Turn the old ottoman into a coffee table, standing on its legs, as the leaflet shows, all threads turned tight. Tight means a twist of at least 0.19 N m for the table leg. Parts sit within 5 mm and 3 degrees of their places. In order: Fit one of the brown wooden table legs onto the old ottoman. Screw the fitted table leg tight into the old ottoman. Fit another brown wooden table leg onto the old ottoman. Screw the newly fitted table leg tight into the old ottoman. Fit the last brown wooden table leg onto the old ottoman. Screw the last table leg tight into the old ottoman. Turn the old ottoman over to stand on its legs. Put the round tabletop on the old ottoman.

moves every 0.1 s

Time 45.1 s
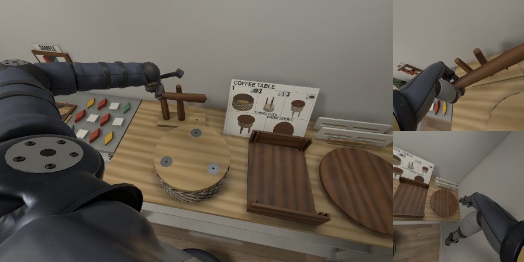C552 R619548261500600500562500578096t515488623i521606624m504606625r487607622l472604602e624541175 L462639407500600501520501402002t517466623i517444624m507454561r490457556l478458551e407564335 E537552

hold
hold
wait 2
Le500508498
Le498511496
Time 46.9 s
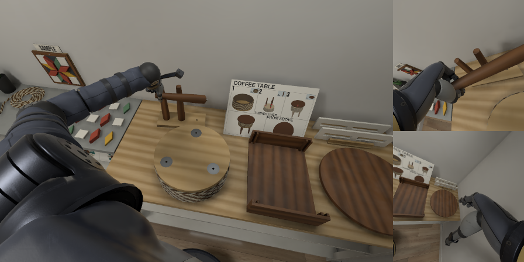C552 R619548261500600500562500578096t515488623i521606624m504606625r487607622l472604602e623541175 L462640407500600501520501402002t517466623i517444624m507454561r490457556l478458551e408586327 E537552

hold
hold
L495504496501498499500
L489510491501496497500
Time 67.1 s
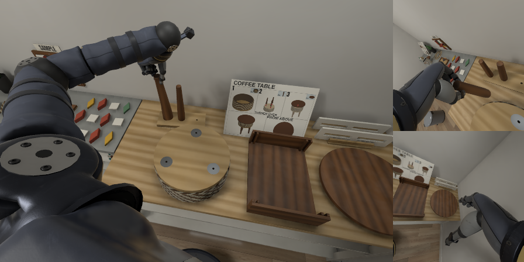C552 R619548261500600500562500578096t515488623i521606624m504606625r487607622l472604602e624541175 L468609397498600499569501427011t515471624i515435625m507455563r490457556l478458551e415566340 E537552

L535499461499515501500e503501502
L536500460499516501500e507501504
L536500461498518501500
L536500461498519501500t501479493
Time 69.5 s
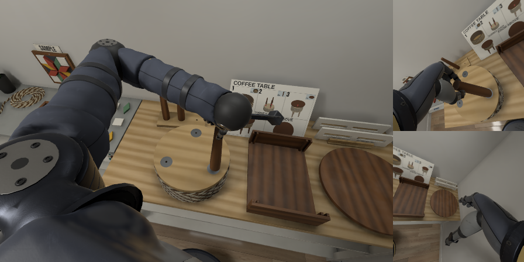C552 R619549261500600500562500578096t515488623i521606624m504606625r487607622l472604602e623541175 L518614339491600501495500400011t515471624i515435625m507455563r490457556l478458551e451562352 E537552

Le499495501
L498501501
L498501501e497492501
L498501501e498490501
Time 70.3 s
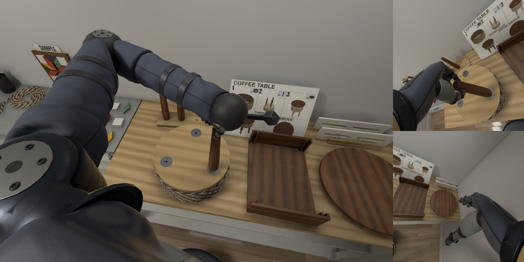C552 R619548261500600500562500578096t515488623i521606624m504606625r487607622l472604602e623541175 L517615339491600501495500400011t515471624i515435625m507455563r490457556l478458551e450557352 E537552

L499503500e500498500
L500505499
L500505500
L500506500
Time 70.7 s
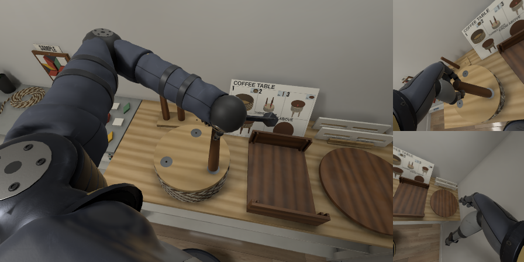C552 R619549261500600500562500578096t515488623i521606624m504606625r487607622l472604602e623541175 L516616340491600501495501400011t514471624i515435625m507455563r490457556l478458551e450557353 E537552

L500499500
hold
hold
Lt504479493
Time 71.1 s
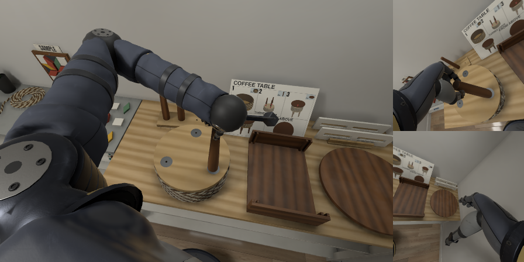C552 R619549261500600500562500578096t515488623i521606624m504606625r487607622l472604602e623541175 L516616340491600501495500400011t513471624i515435625m507455563r490457556l478458551e450557352 E537552

L499500499
hold
L499499500
L500497500
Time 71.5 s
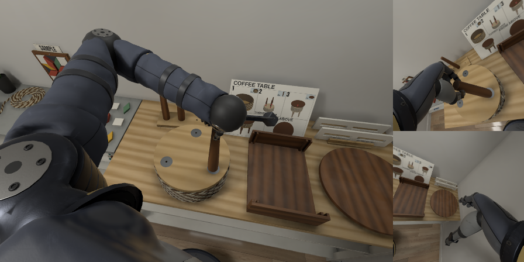C552 R619548261500600500562500578096t515488623i521606624m504606625r487607622l472604602e623541175 L516616340491600501495500400011t515471624i515435625m507455563r490457556l478458551e449557353 E537552

L500496500
L500496500
L500496500
hold
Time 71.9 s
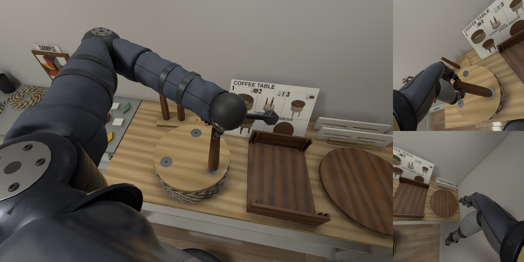C552 R619548261500600500562500578096t515488623i521606624m504606625r487607622l472604602e623541175 L516615339491600501495500400011t515471624i515435625m507455563r490457556l478458551e449556352 E537552

hold
hold
hold
hold
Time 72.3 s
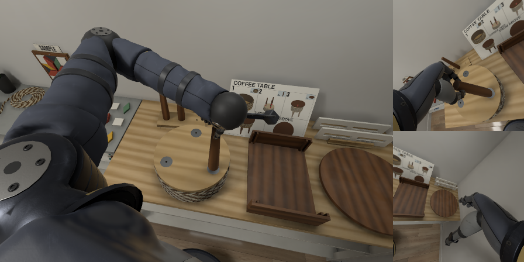C552 R619548261500600500562500578096t515488623i521606624m504606625r487607622l472604602e623541175 L516615339491600501495500400011t515471624i515435625m507455563r490457556l478458551e449556352 E537552

hold
hold
hold
L500500500
hold
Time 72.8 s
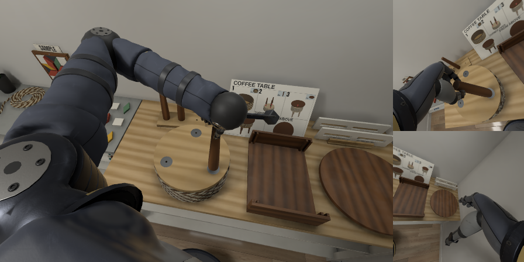C552 R619548261500600500562500578096t515488623i521606624m504606625r487607622l472604602e623541175 L516615340491600501495500400011t515471624i515435625m507455563r490457556l478458551e449556352 E537552

L501501500
L501501500
L501501500
L500501500
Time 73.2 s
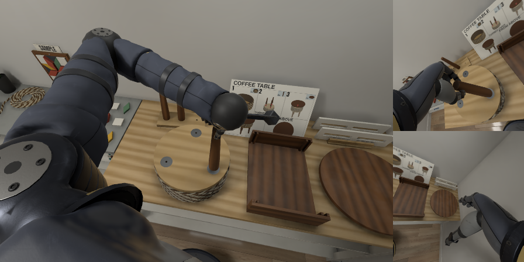C552 R619549261500600500562500578096t515488623i521606624m504606625r487607622l472604602e623541175 L517615340491600501495500400011t515471624i515435625m507455563r490457556l478458551e450556352 E537552

L500503500
L500504500
L500505499
L500505499
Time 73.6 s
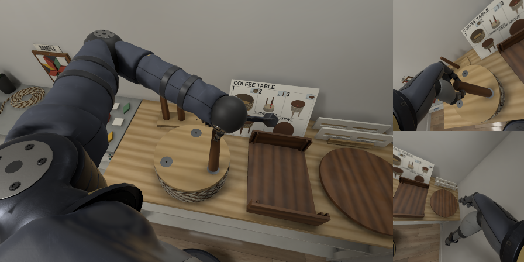C552 R619548261500600500562500578096t515488623i521606624m504606625r487607622l472604602e623541175 L517617340491600501495500400011t515471624i515435625m507455563r490457556l478458551e450557352 E537552

L500504500
L500503500
hold
Lt502477493i503518494
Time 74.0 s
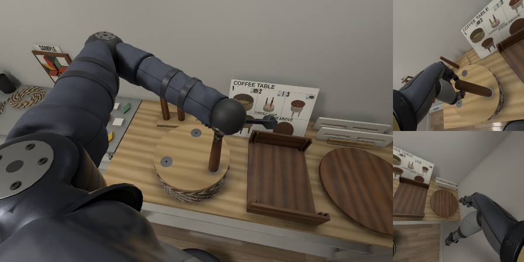C552 R619548261500600500562500578096t515488623i521606624m504606625r487607622l472604602e624541175 L517619340491600501495500400009t514471624i515438625m507455563r490457556l478458551e450558353 E537552

L500500501
hold
L501500501500500499500
L503500500500500496500
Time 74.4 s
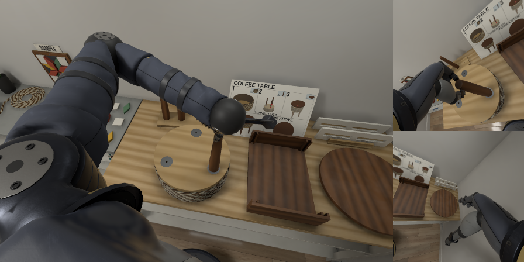C552 R619548261500600500562500578096t515488623i521606624m504606625r487607622l472604602e624541175 L517619340492600501495500400008t514470624i515438625m507455563r490457556l478458551e450558353 E537552

L504500499499500494500
L505500498499500493500
L505500498499500494500
hold
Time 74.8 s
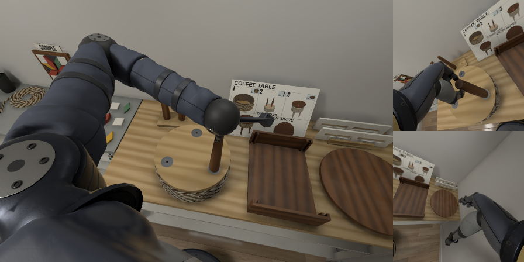C552 R619548261500600500562500578096t515488623i521606624m504606625r487607622l472604602e625541175 L518619339500600500496500400008t513469624i515437625m507455563r490457556l478458551e448559352 E537552

Lt505481494i503519493
hold
hold
L505500499
L502500500500500500500t506481494
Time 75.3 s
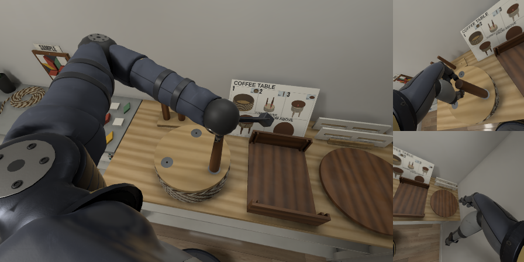C552 R619548261500600500562500578096t515488623i521606624m504606625r487607622l472604602e624541175 L518619339500600500496500400008t513469624i515437625m507455563r490457556l478458551e447559352 E537552

hold
hold
hold
hold
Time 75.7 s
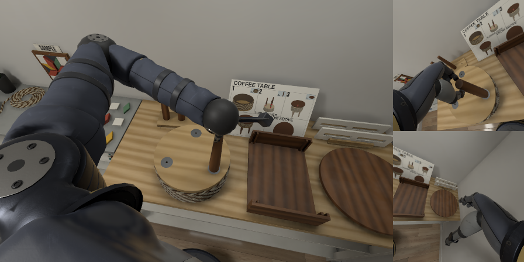C552 R619548261500600500562500578096t515488623i521606624m504606625r487607622l472604602e624541175 L517619339499600500496500400008t514470624i515438625m507455563r490457556l478458551e446559352 E537552

L504500499500509499500t507472488i505527488
L506500499500519499500t508468486i506530486
L506500499499533499500t508467485i506532485
L505500498499547499500e452489486
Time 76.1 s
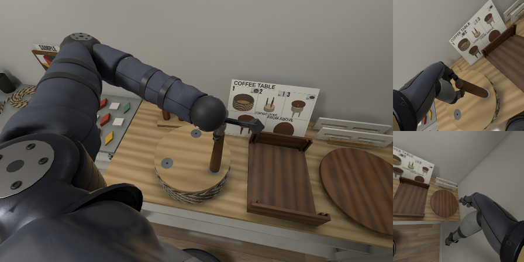C552 R619548261500600500562500578096t515488623i521606624m504606625r487607622l472604602e624541175 L518619339499600499461499408007t514469624i515438625m507455563r490457556l478458551e439558350 E537552

L504500498500553499500
L504500497500553499500t507468486
L503501496499548500500e468490485
Re500499498 L503501494499542500500e482489490
